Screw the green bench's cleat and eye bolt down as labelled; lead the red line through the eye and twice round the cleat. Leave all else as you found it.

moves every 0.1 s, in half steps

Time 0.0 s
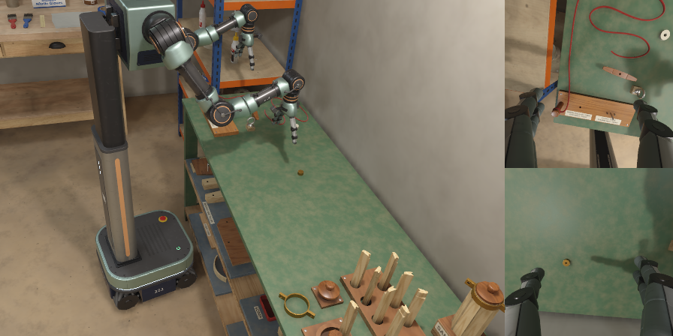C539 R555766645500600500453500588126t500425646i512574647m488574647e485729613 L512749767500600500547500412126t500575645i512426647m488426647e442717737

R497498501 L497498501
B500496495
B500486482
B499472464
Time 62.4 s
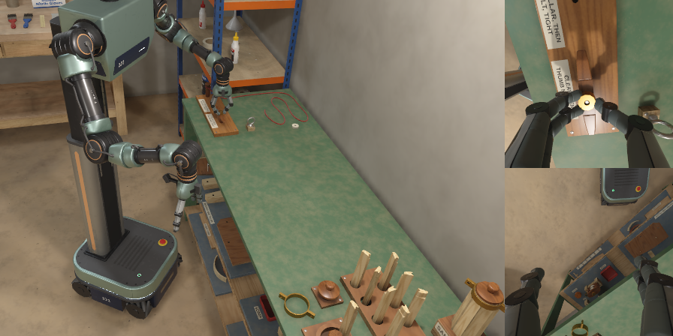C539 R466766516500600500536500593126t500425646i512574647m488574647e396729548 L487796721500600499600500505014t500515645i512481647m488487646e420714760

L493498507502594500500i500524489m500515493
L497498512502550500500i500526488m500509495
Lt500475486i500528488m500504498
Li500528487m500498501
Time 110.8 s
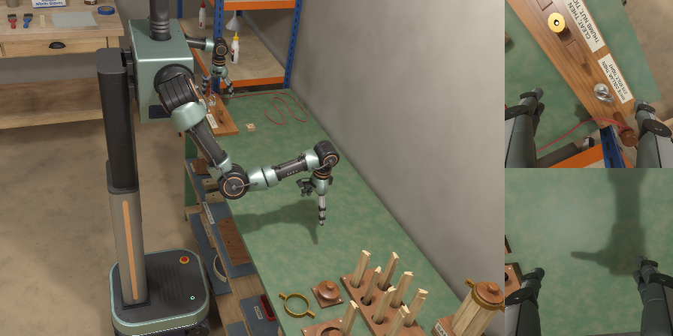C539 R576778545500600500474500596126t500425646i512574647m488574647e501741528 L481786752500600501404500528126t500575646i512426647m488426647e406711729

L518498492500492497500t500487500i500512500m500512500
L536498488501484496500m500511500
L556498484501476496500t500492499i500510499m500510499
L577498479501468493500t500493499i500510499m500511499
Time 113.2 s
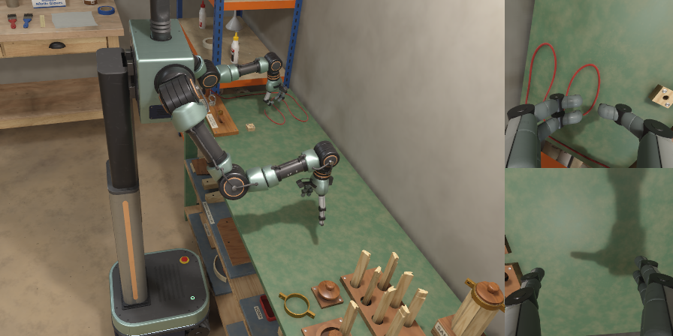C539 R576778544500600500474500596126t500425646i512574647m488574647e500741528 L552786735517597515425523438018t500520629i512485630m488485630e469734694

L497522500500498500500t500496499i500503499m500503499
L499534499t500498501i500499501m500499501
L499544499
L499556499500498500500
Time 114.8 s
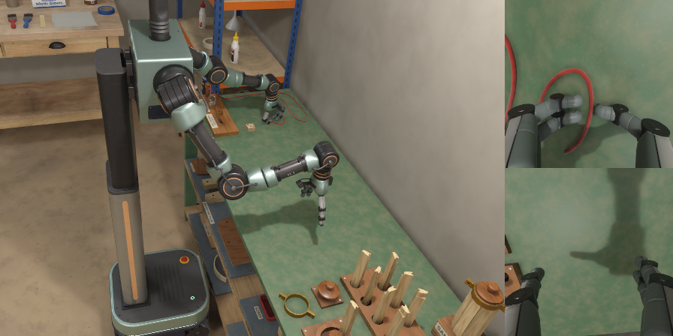C539 R576778544500600500473500596126t500425646i512574647m488574647e501741528 L553813734517598515426522436015t500516628i512484631m488484631e477727692

Lt500502502
Lt500496502i500505500m500505500
Lt500495501
Li500505500m500505500
Lt500496501i500505500m500505500
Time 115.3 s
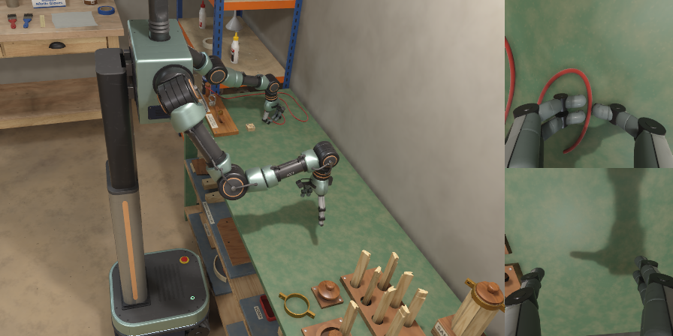C539 R575778544500600500474500596126t500425646i512574647m488574647e501741528 L552813734516598515426522436007t500513629i512489631m488489631e477727692

Lt500496501i500505500m500505500
Li500505500m500505500
Lt500496501i500505500m500505500
Lt500496501i500505500m500504500
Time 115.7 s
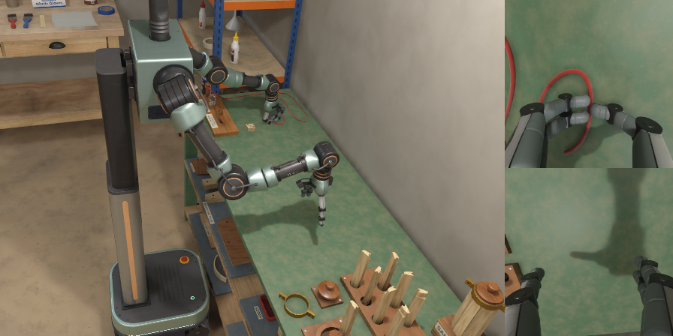C539 R576778544500600500474500596126t500425646i512574647m488574647e501741528 L553813734517598515426522436000t500510629i512494631m488494631e477727692

L496510502t500496501i500506500m500505500
L496508502t500498500i500506499m500506499
L496504502t500499499i500502499m500502499
L494500500t500496497i500504497m500504497
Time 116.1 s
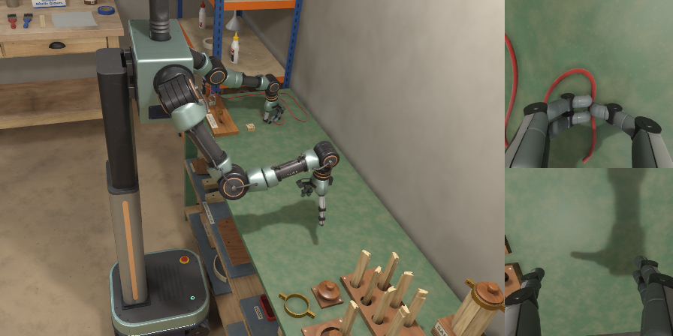C539 R576778544500600500474500596126t500425646i512574647m488574647e501741528 L553813734517597515427523436000t500510630i512496632m488495631e477728691

L494490500
L494474500
L496452499
L494434497t500496498
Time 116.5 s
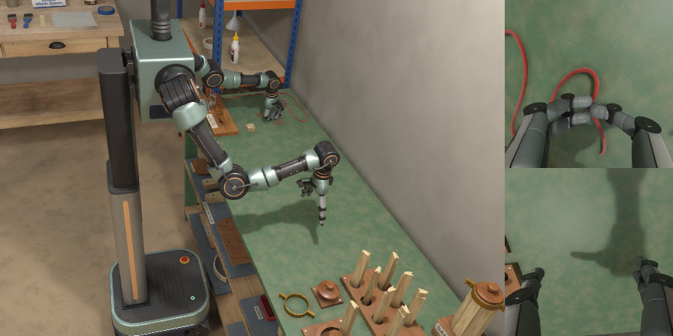C539 R576778545500600500474500596126t500425646i512574647m488574647e500741528 L553807734517597515427523436000t500509629i512496631m488496631e473732691

L494422500
L493422504
L486430520499496499500
L473446546497486494500
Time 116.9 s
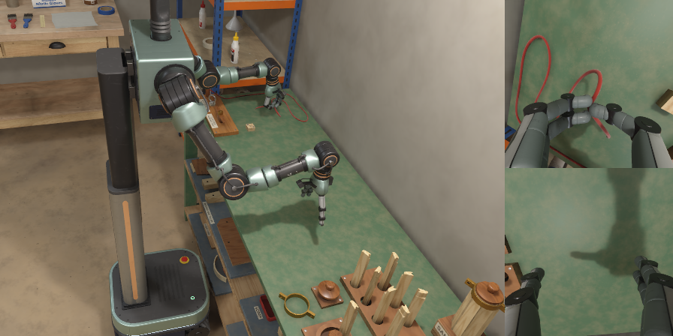C539 R576778544500600500474500596126t500425646i512574647m488574647e500741528 L551792737518597515428523434000t500509629i512496631m488496631e468734693

L458464573500478492500
L450482588500474489500
L446496592501474487500
L445500596501472487500
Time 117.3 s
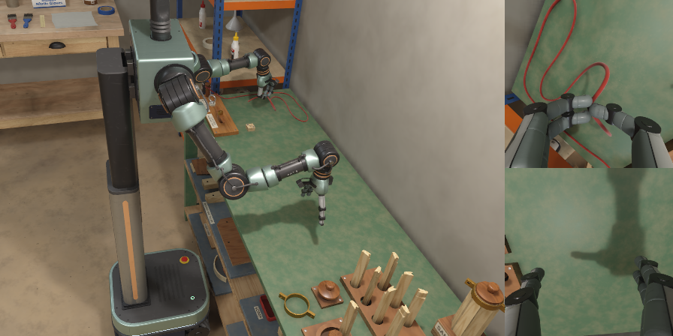C539 R576778545500600500473500596126t500425646i512574647m488574647e500741528 L541789755523596519444529423000t500509630i512496631m488496631e459733703

L448500593501472487500
L448498593501472487500
L447498591501474487500
L447498591501474487500
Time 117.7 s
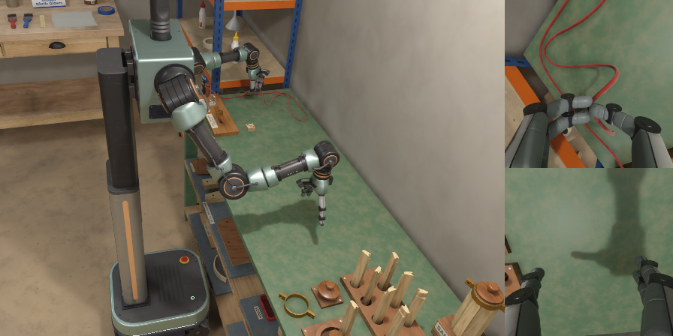C539 R576778544500600500474500596126t500425646i512574647m488574647e500741528 L531789775527593524463533413000t500509629i512496631m488496631e452729713

L440498589500470486500
L433498583500464483500
L428500559496456493500
L430500522485448516500
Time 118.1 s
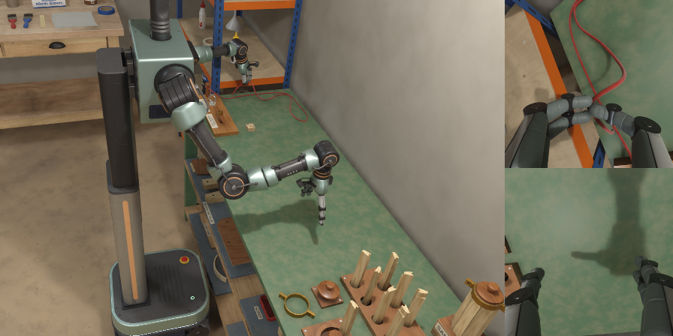C539 R576778545500600500474500596126t500425646i512574647m488574647e500741528 L517790791525592529491532406000t500509629i512496631m488496631e444725719

L439498483477448533500
L452498455476452535500
L459500445478458532500
L465500447482466527500
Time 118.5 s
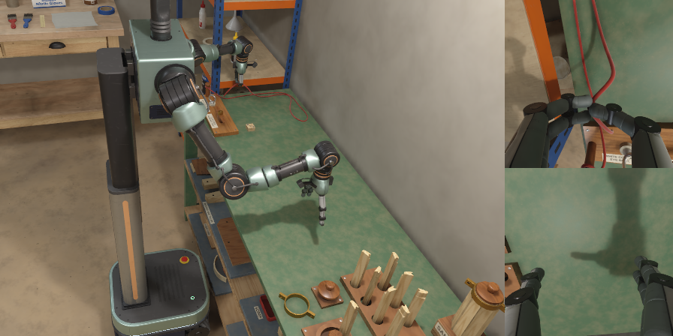C539 R576778545500600500473500596126t500425646i512574647m488574647e501741528 L506790782495599516517517403000t500509629i512496631m488496631e451723719

L469498457485474522500
L476498470489480514500
L484498479493488510500
L494498489496494504500
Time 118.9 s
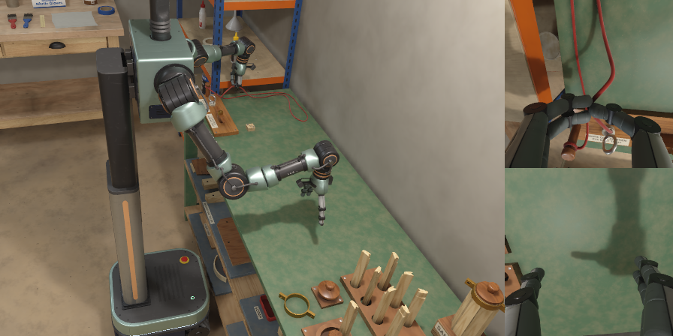C539 R576778545500600500474500596126t500425646i512574647m488574647e500741528 L502791777483598508528512405000t500509629i512496631m488496631e454723717

hold
hold
hold
L489496497500502500500
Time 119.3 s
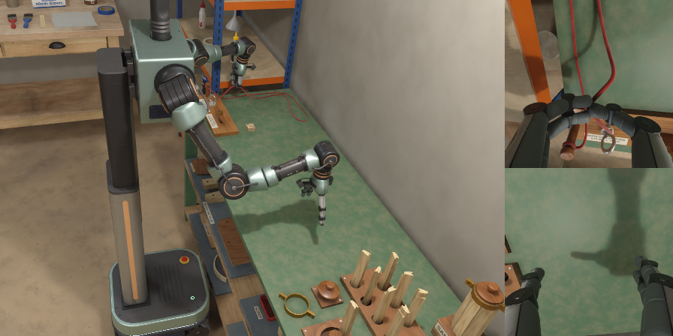C539 R576778545500600500474500596126t500425646i512574647m488574647e500741528 L502791777483598507528512405000t500509629i512496631m488496631e455722718

L482496496500506500500
L472496495500510500500
L467494494500512500500
L464498488500510500500
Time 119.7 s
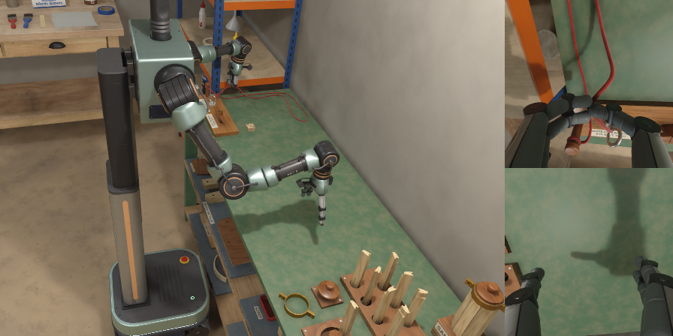C539 R576778545500600500473500596126t500425646i512574647m488574647e500741528 L497790776484598509521512403000t500509629i512496631m488496631e447725719

L467504483500506500500
L473510480
L475514477500502500500
L474520475499502499500
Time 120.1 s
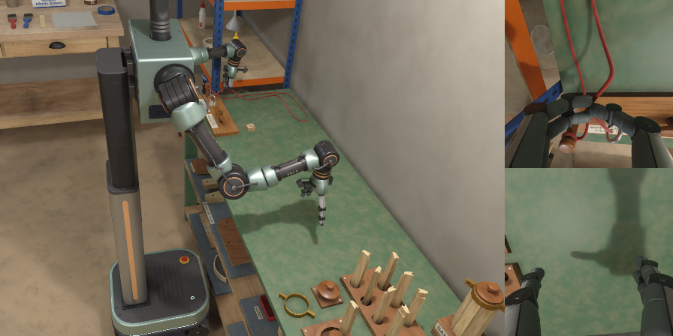C539 R576778545500600500474500596126t500425646i512574647m488574647e500741528 L491793772484598509519512403000t500509629i512496631m488496631e438728719

L472524474497508500500
L476524470494522500500
L481522465492538500500
L483520462490550502500
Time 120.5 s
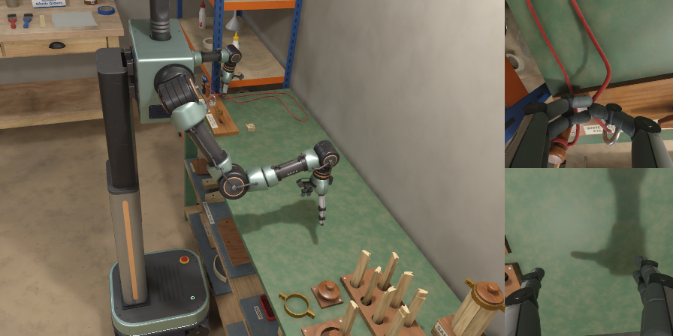C539 R576778545500600500474500596126t500425646i512574647m488574647e501741528 L487798766485599508500508400000t500509629i512496631m488496631e430730718

L485516464490554502500
L486514468490550499500
L485508475492542500500
L487504482493532502500
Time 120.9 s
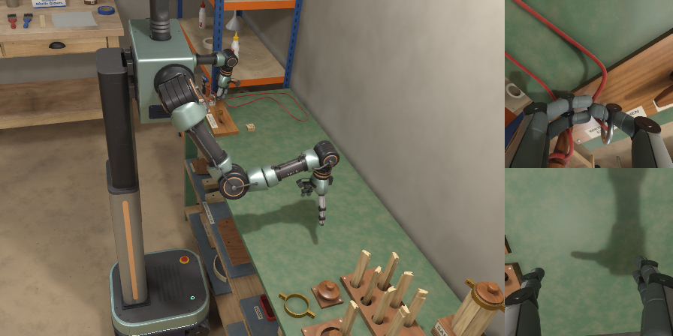C539 R576778545500600500474500596126t500425646i512574647m488574647e501741528 L484801760487599506466502406000t500509629i512496631m488496631e424731717

L491502489494522500500
L494502495497512500500
hold
hold
hold
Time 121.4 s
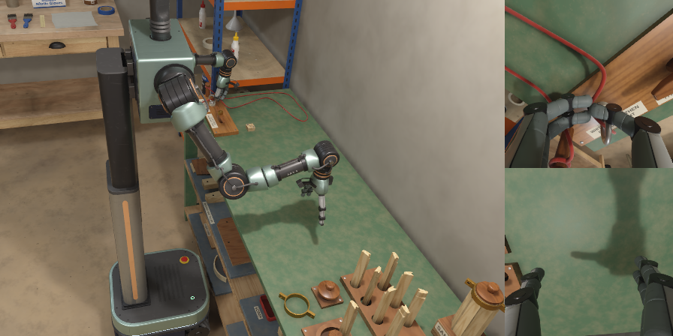C539 R576778545500600500474500596126t500425646i512574647m488574647e501741528 L484802759487599505459500409000t500509629i512496631m488496631e422731717

hold
hold
hold
L500496497
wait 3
Lt500498499i500501499m500501499
L497496497t500507500i500491500m500491500
